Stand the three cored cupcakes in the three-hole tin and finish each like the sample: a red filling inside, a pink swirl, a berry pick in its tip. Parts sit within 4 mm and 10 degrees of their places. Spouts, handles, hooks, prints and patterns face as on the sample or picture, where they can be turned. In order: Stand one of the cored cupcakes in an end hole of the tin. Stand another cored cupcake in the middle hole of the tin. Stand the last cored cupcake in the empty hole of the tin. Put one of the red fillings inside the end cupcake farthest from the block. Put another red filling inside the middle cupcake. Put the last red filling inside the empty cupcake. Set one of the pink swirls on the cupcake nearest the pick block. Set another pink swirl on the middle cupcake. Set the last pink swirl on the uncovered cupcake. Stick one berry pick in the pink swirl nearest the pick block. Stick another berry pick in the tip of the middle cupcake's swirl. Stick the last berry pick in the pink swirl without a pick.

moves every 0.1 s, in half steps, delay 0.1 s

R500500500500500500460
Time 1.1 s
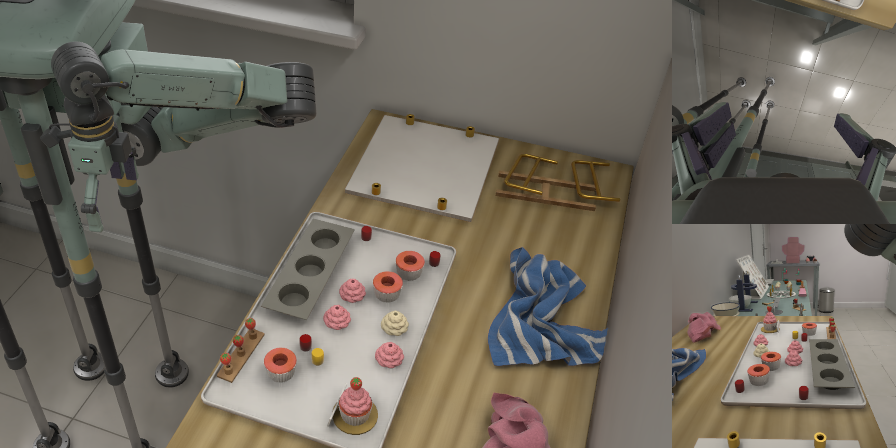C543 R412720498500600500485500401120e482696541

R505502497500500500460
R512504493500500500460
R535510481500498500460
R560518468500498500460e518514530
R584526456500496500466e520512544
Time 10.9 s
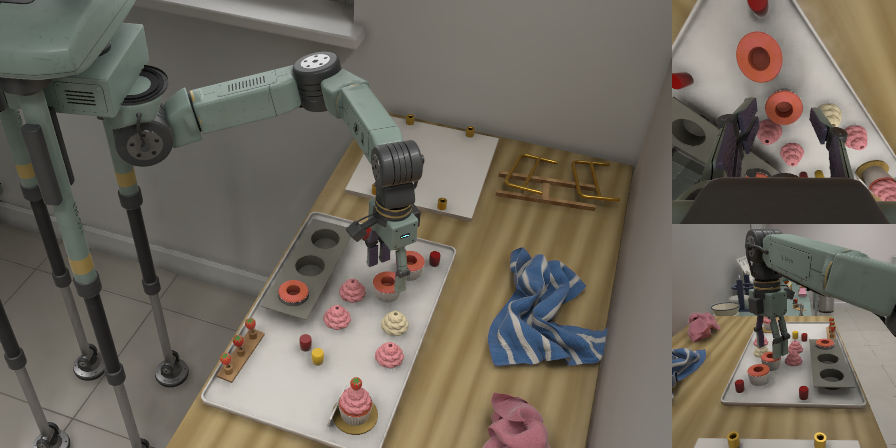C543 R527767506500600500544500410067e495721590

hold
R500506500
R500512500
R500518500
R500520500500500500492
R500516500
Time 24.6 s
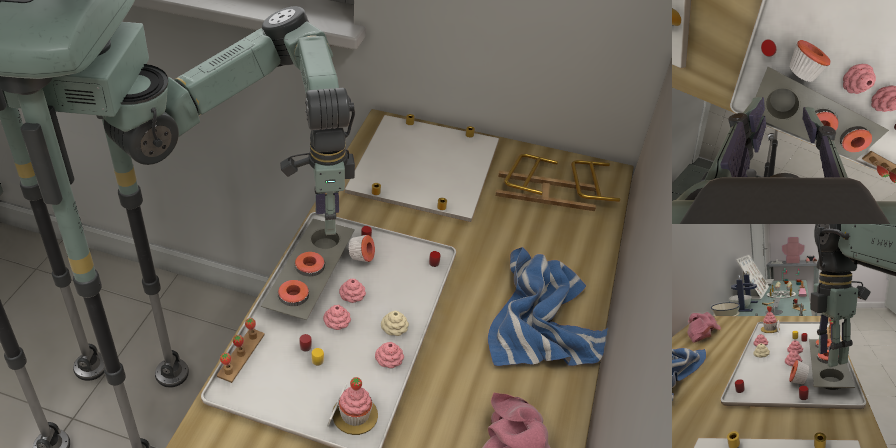C543 R499762537501600500509500400049e479715624

hold
hold
R500500500500500500500
hold
hold
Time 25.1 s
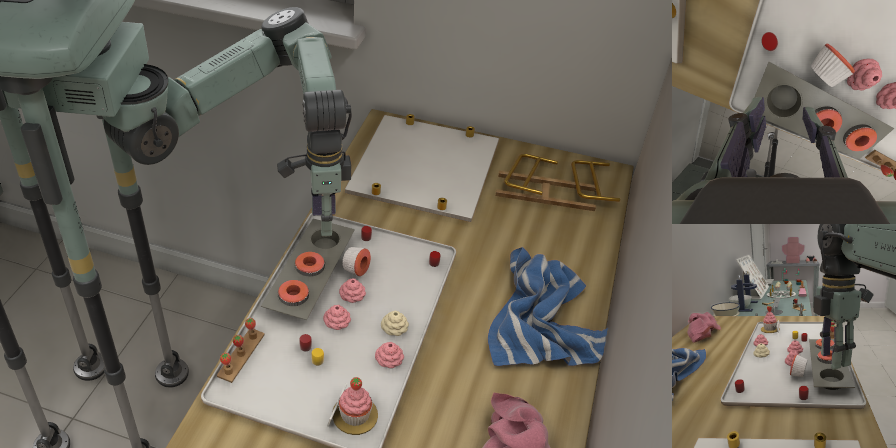C543 R498763537500600500509500400049e479715625

R500498500500500500512
R503492497499504504500
R509486492500510508500
R518484482500520515500e519494472
R522486475500526521500e520478460
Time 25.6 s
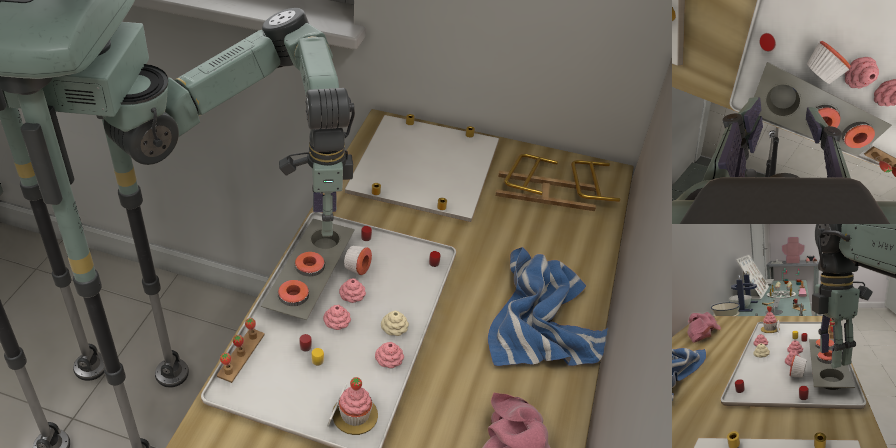C543 R499761537497600500506500400061e480716623

R527488473501530523500e527486452
R527492473501532523500e531496445
R527496473503532524500e529486440
R527498473505532525500e528484433
R526500475506532523500e528488429
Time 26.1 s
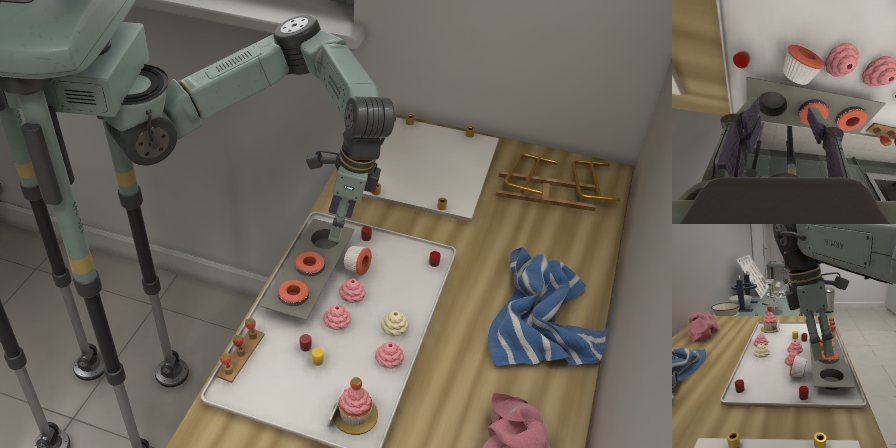C543 R505759530478597504480500402061e487712610

R526502475508532523500e525488424
R528502475510530522500e525494418
R529502473510530522500e523494411
R529506473511532520500e516488407
R526508475511532518500e506472404
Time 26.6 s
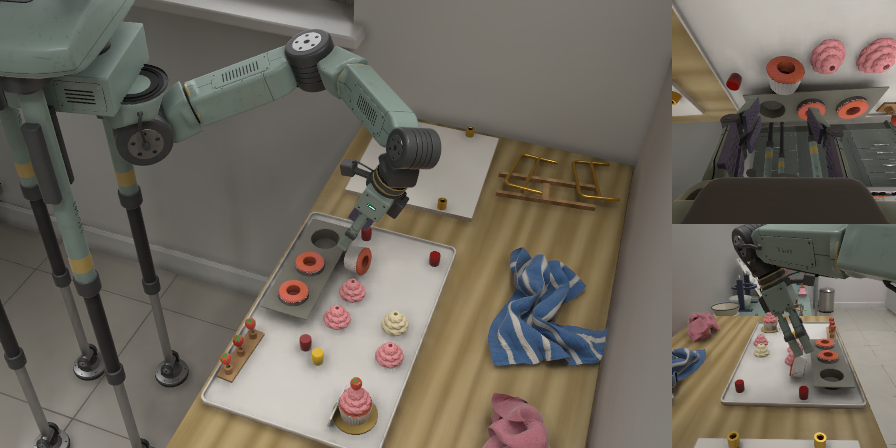C543 R512759523461590520454500411061e493710590

R518512482509522513500e502476425
R511514491507512506500e498486458
Re499496483
R502504499500502500500
hold
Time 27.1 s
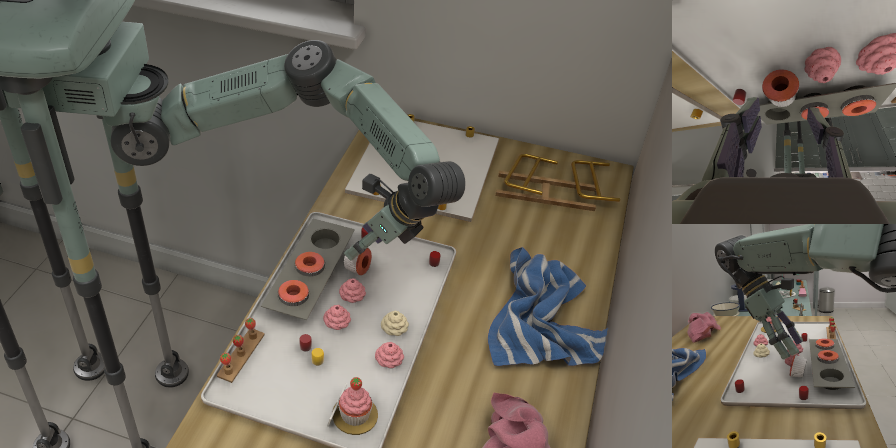C543 R516761519456584533440500420061e493706574

R500502500
hold
hold
hold
R501508502500496500505
R503516505500492500500
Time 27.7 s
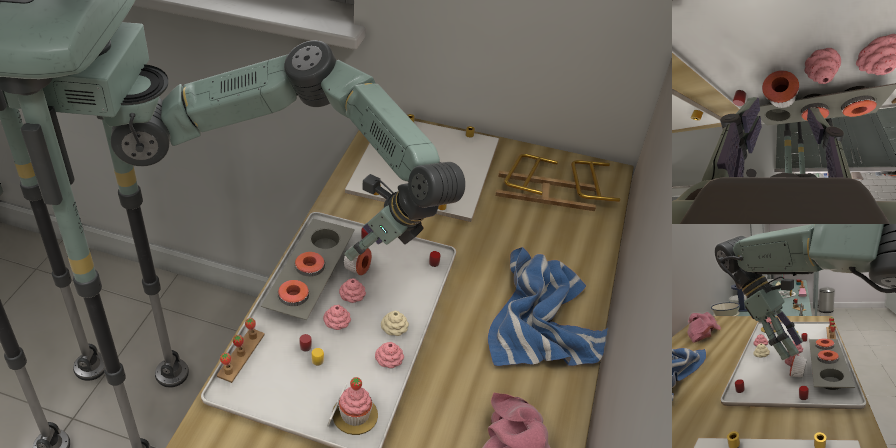C543 R516762519456584533439500420061e493707574

R504524507500490500500
R503528505500492500500
R501526502
R500518500
hold
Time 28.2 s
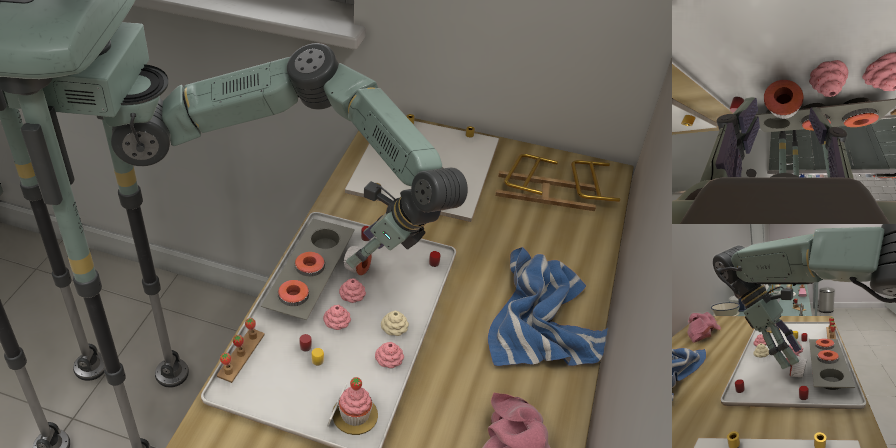C543 R517767520454584530445500417066e494709576

hold
hold
R500506500
R502512501501498498500
R502518501
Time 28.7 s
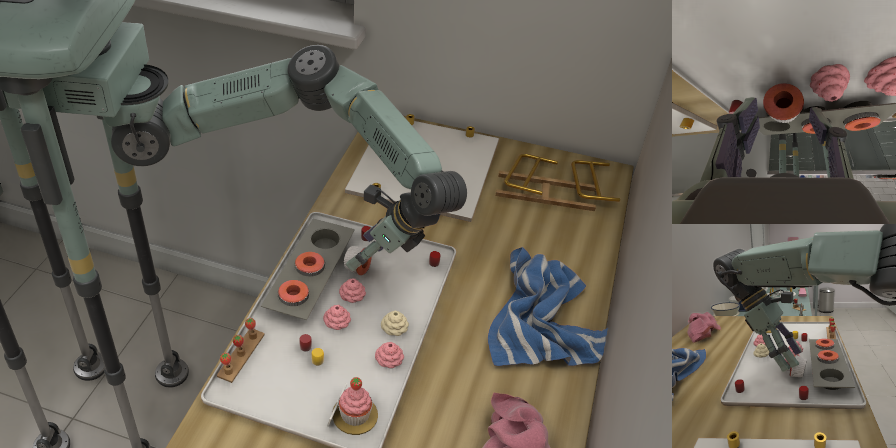C543 R517769520455584530444500417066e495710576

R502520501500498500500
R500518500
R500512500
hold
R500502500
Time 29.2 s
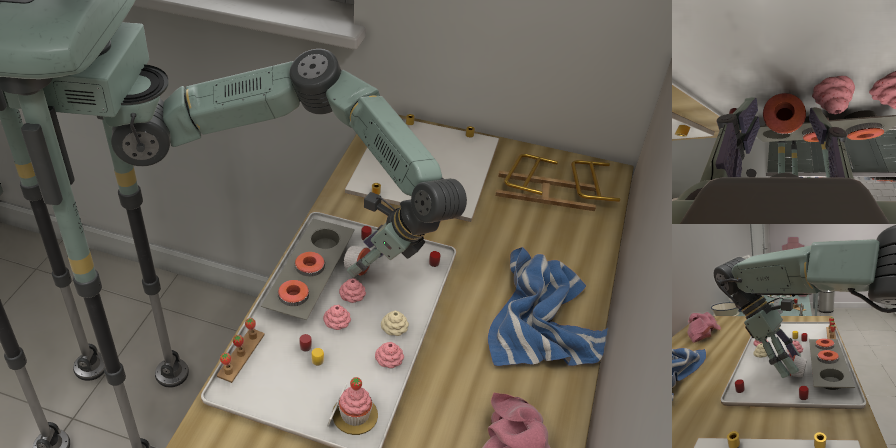C543 R517773520454584530446500416066e495712577

R500500500500500500481
hold
hold
hold
hold
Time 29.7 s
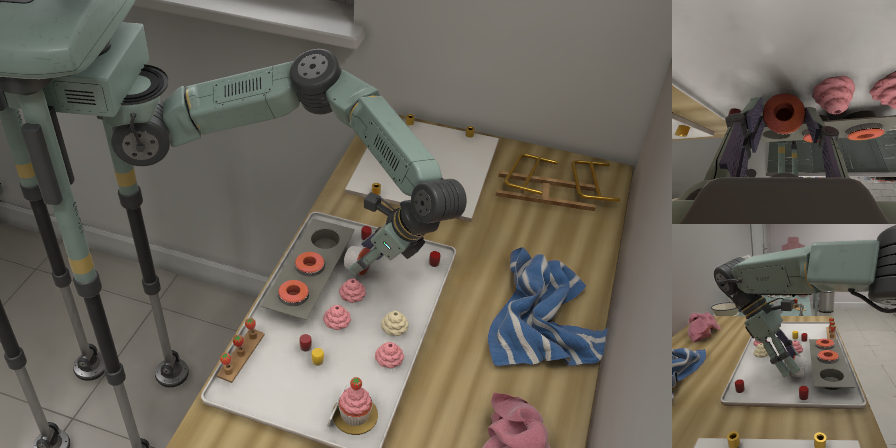C543 R517773520454584530446500416053e495712577

hold
hold
R500502500500500500497
hold
R500502500500500500496
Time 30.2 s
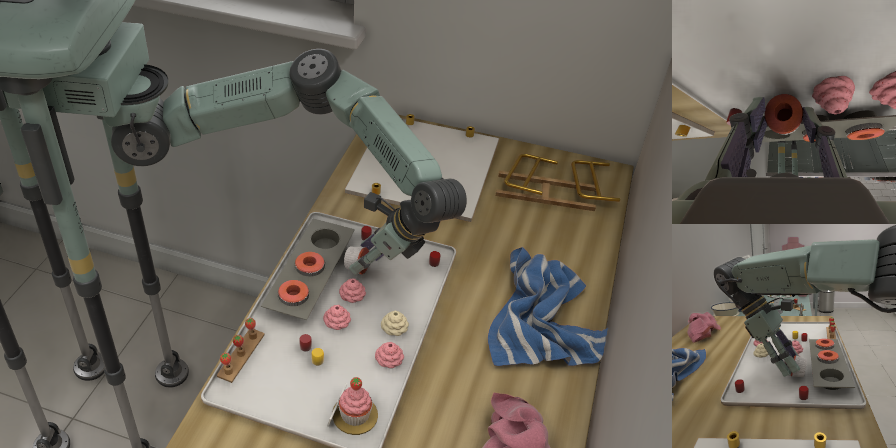C543 R517773520454584530446500416047e495712577

R500502500500500500490
hold
R498502499500500500505
hold
hold
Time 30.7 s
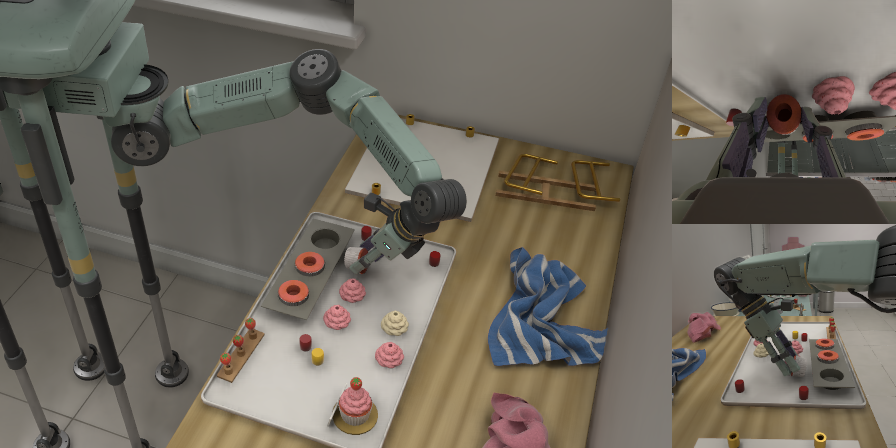C543 R517773520454584530445500416046e495712577

hold
R500498500500500500497
hold
hold
hold
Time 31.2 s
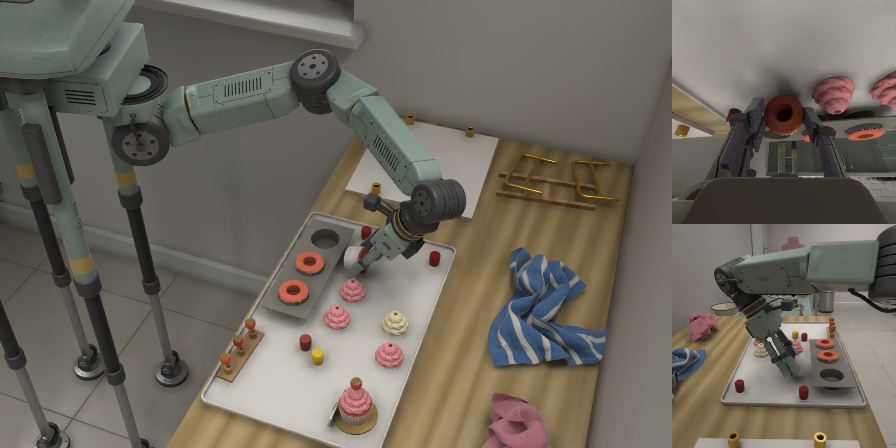C543 R517773520454584530445500416048e495712577

hold
hold
hold
hold
hold
R502496501497500495500
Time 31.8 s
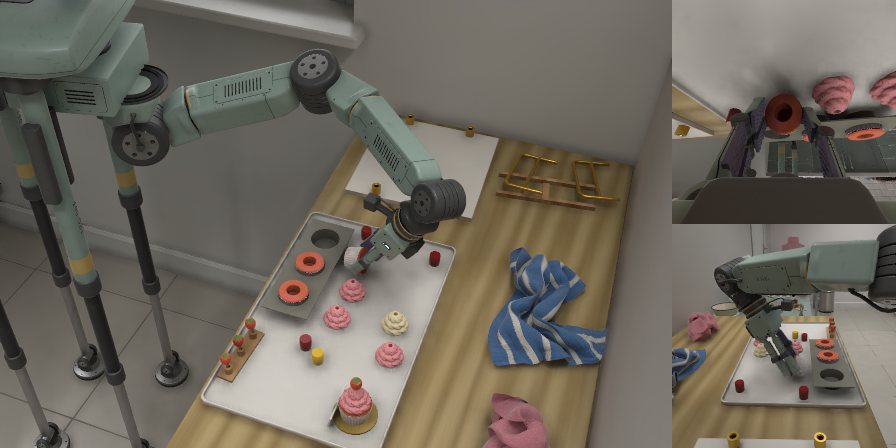C543 R517773520454584530445500416047e495712577

R501492502495500488500
R503488503491500481500e487464529
R505488506489500476500e484462539
R505488506488500471500
R505490506484500468500e480476561
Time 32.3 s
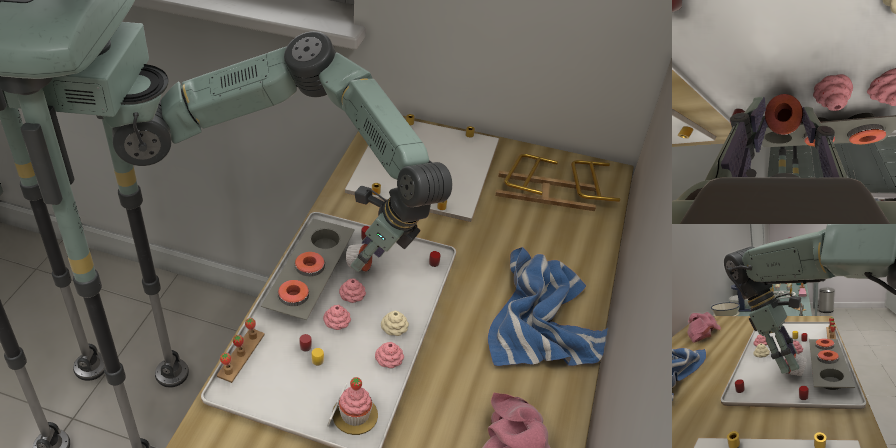C543 R518771521467591524446503416047e493706582

R508490507483500466500e482492566
R510492507483500466500e484504568
R510496507485500466500e487516563
R509496505483500466500e487522563
R511498505484500464500e485526562
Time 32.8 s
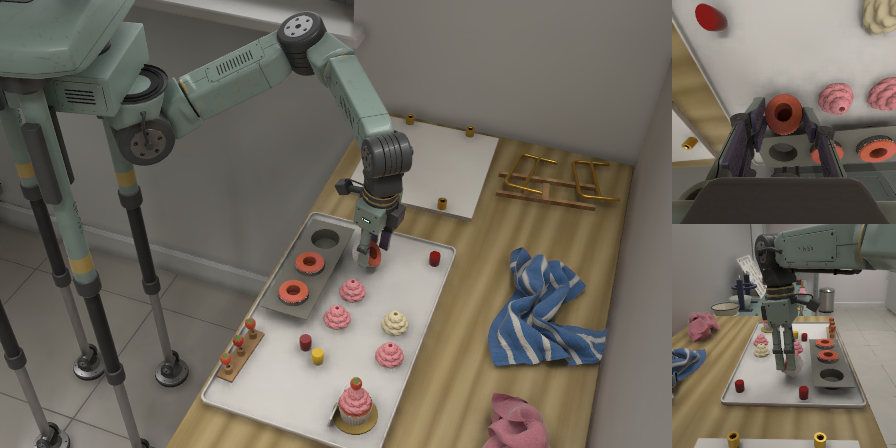C543 R520769522497599510447507416047e489705598

R510498507484500464500e481516557
R510500507484500464500
R508500507483500466500
R507502506483500466500
R505504504483500466500
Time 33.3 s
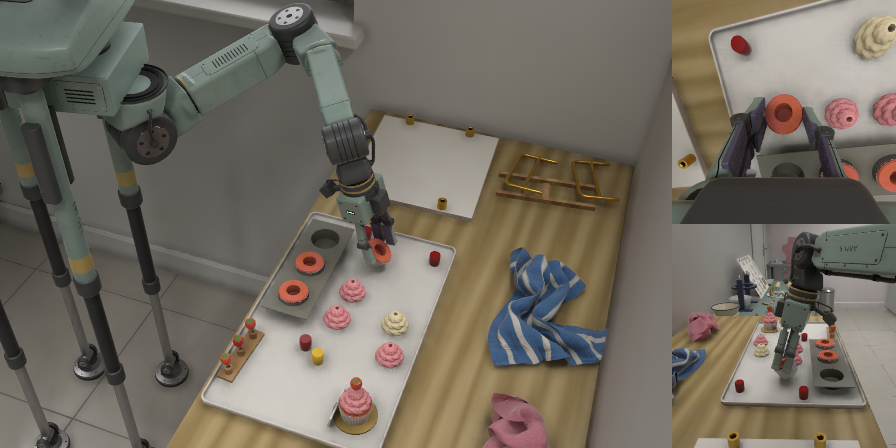C543 R523769524528596495450510414047e484708613

R505506504484500464500
R503506505485500466500
R499508504485500466500
R498510501486500469500
R498510499489500476500
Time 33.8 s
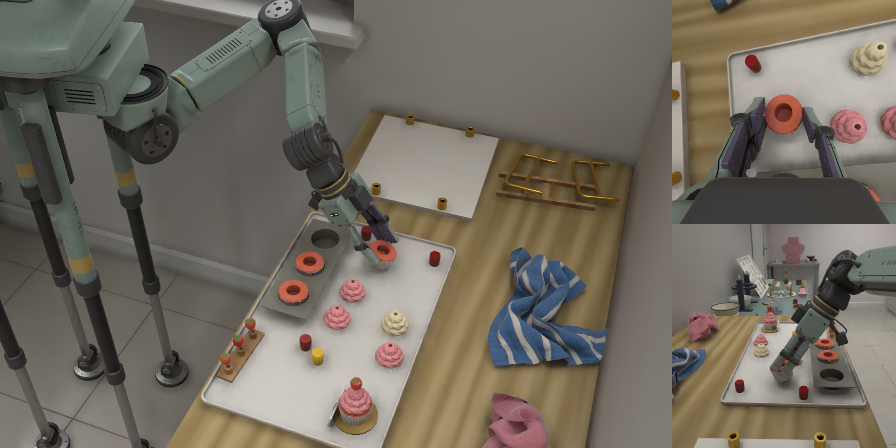C543 R523770525555581482453513413047e477709624

R500510500491500481500
R499508502493500488500
R498506499496500493500
hold
R500502500
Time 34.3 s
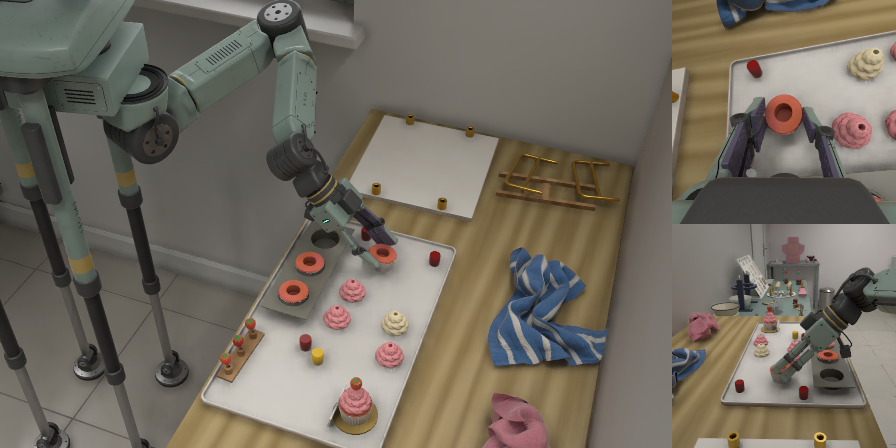C543 R523772525565572477455513412047e476713628

hold
hold
R500500500501500498520
hold
R500500500500500500500
hold
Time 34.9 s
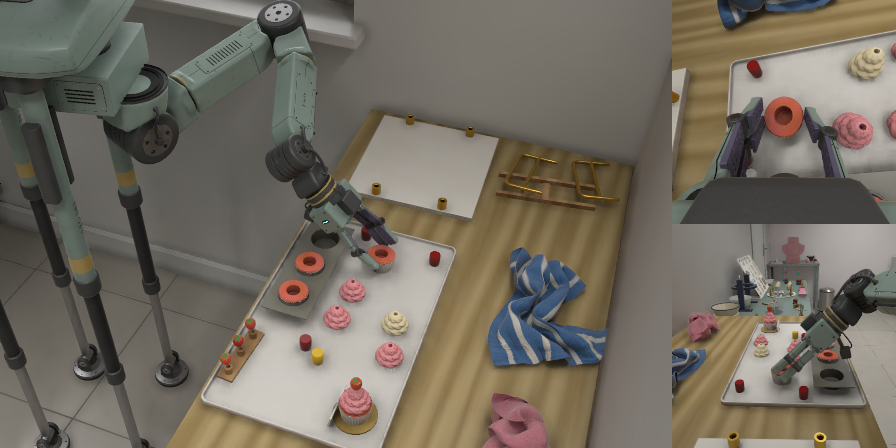C543 R523773525566572477455513412056e476713628

hold
hold
R500498500501498502500
R502496501502496509500
R502494501503494518500
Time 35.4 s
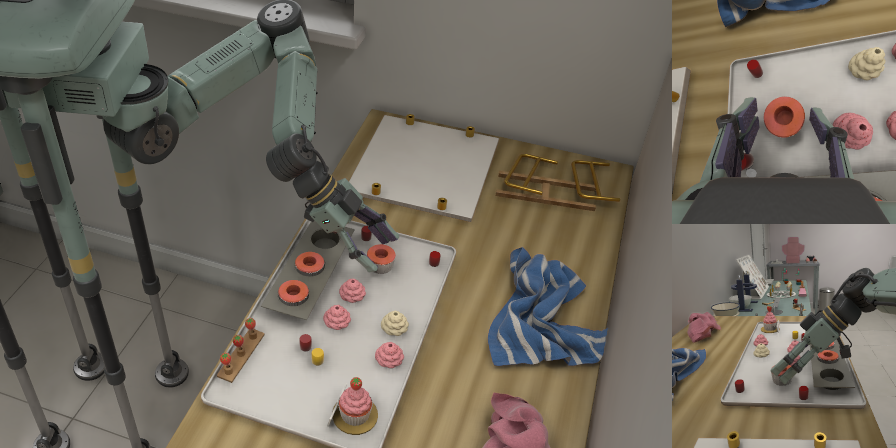C543 R523772525565573478456513411067e476713628

R504492499503492524500
R504490499504490528500
R504490499505488533500
R504490499507488533500
R504490499507488533500
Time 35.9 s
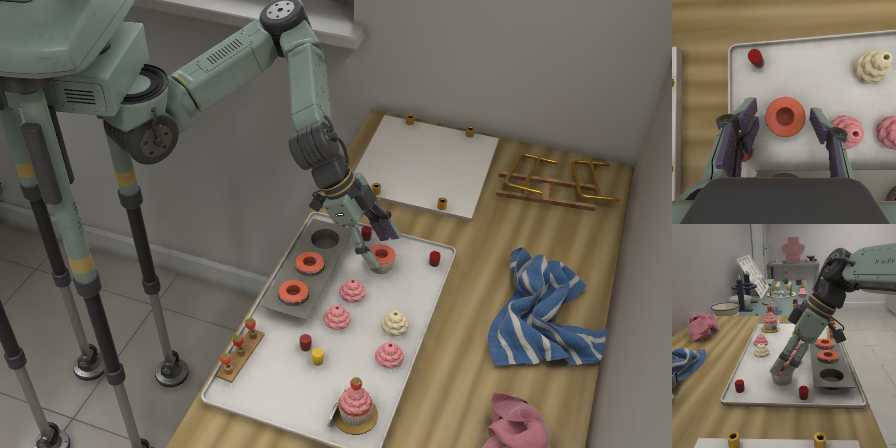C543 R524770525547587486461506408067e478709623

R504492499507488533500
R504494499505488533500
R504494499505488531500
R505494497505488531500
R503496497505490531500
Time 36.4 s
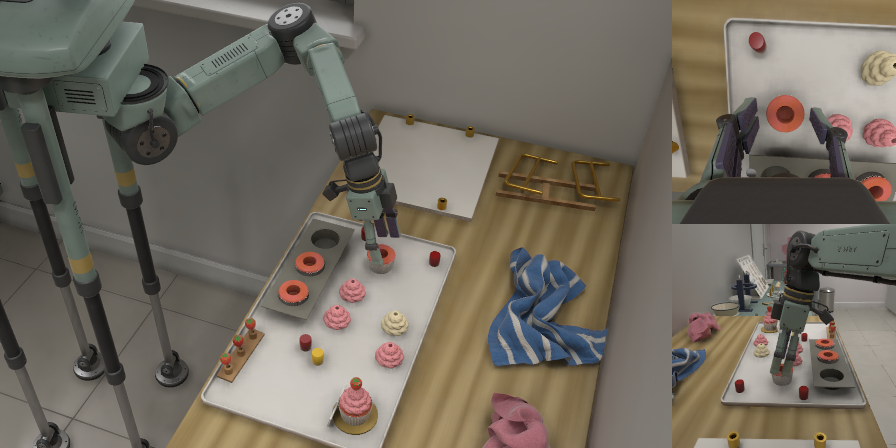C543 R525768525522598495470502405067e483708615

R502498499506490529500
R502500501505492525500
R502500501504494516500
R502500501502496509500
hold
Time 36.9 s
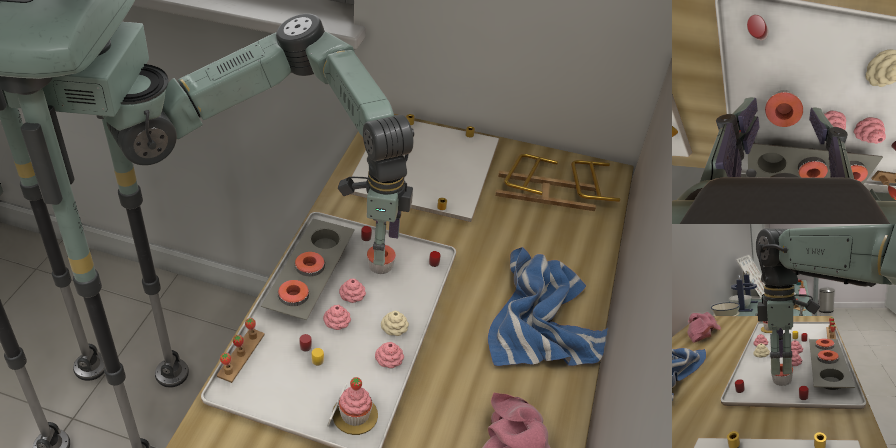C543 R526768524501600500476500403067e488710607

hold
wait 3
R500504500
R498510499
R496516501
R496518501500500500492
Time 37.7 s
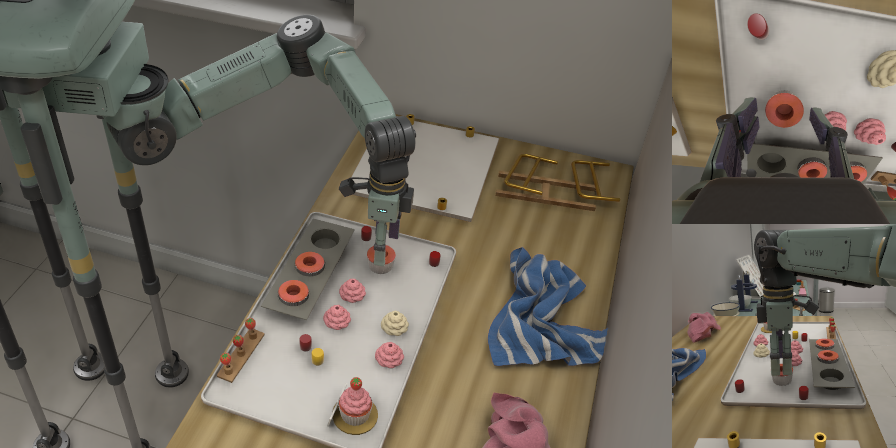C543 R526768524500600500477500403067e488711607

R498516501
R500510500
hold
hold
R500500500500500500491
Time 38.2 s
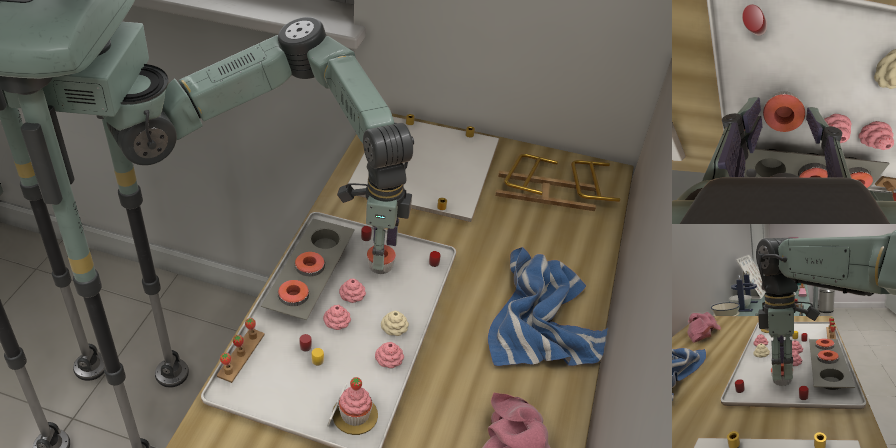C543 R525772525500600500477500403059e488712607

hold
hold
hold
hold
hold
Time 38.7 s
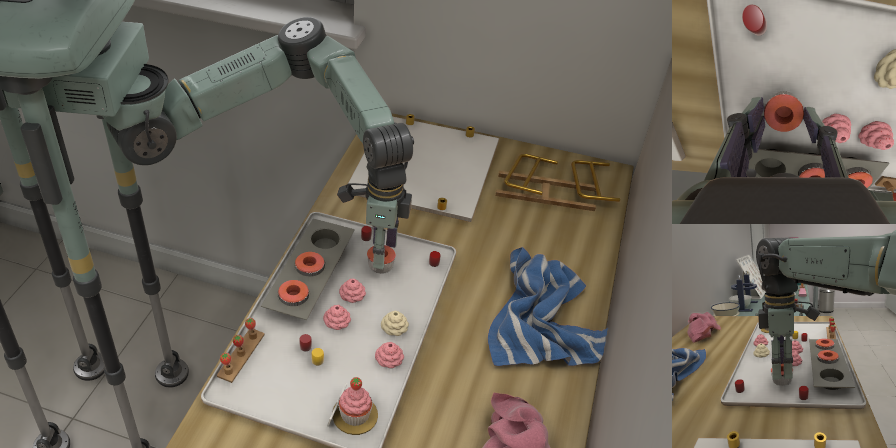C543 R525772524500600500477500403051e488712607

hold
R500500500500500500497
R500500500500500500490
R500500500500500500490
hold
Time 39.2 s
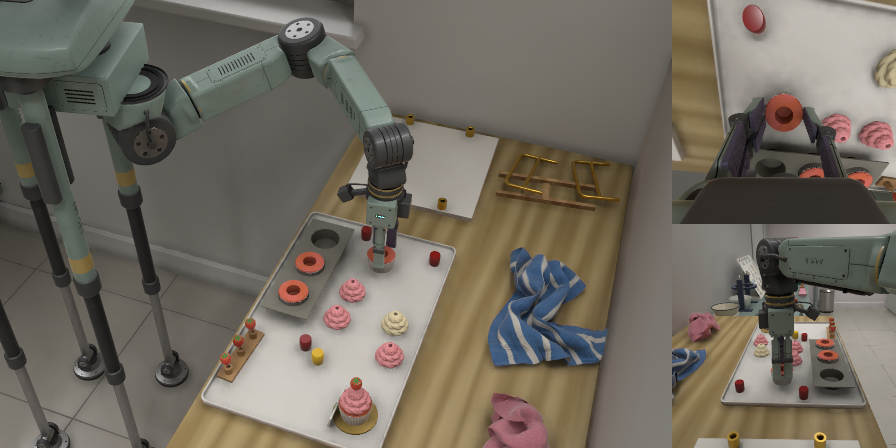C543 R525772524500600500477500403049e488712607

R500500500500500500504
hold
R500502500500500500506
hold
hold
